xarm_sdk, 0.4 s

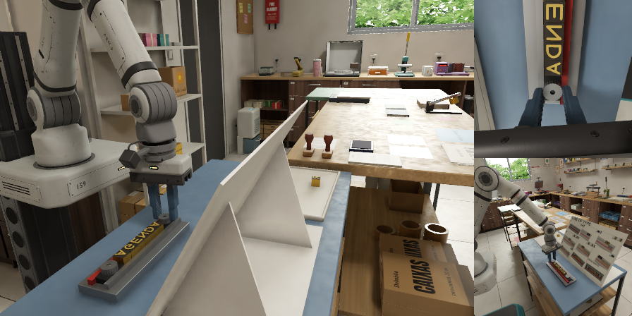R 531 -119 48, 0 0 -100, -97 -23 0, 25. Base. Camera 956 -589 364, -45 83 -31, 88 47 -3
arm.set_servo_cartesian([531.3, -119.3, 47.7, -179.9, -0.1, -76.9])
arm.set_gripper_position(195)
base.move(0.0, 0.0, 0.0)

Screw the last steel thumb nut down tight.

arm.set_servo_cartesian([536.4, -119.4, 48.4, -180.1, 0.1, -129.0])
arm.set_gripper_position(233)
